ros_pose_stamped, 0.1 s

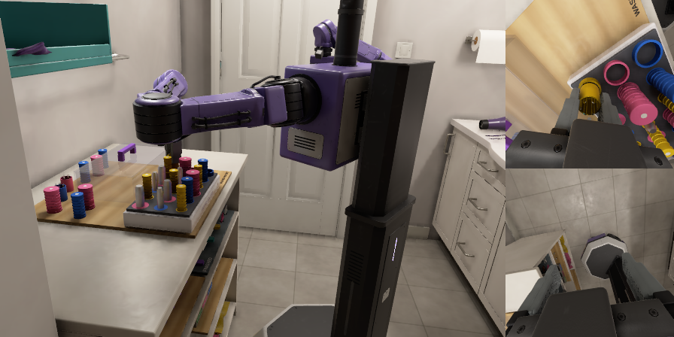R 352 -372 1062, 0 0 -100, -83 -55 0, 94. L 415 306 903, 0 0 -100, -98 21 0, 31. Camera -467 946 1266, 62 -70 -34, -74 -67 4
right_pose: {position: {x: 0.3525, y: -0.3720, z: 1.0624}, orientation: {x: -0.881, y: 0.474, z: 0.000, w: 0.000}}
right_gripper: {position: 0.0940}
left_pose: {position: {x: 0.4149, y: 0.3060, z: 0.9027}, orientation: {x: 0.628, y: -0.778, z: -0.001, w: 0.001}}
left_gripper: {position: 0.0308}

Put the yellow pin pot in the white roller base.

right_pose: {position: {x: 0.3525, y: -0.3720, z: 1.0624}, orientation: {x: -0.880, y: 0.474, z: 0.000, w: 0.000}}
left_pose: {position: {x: 0.4143, y: 0.3053, z: 0.8930}, orientation: {x: 0.628, y: -0.778, z: -0.001, w: 0.001}}
left_gripper: {position: 0.0249}
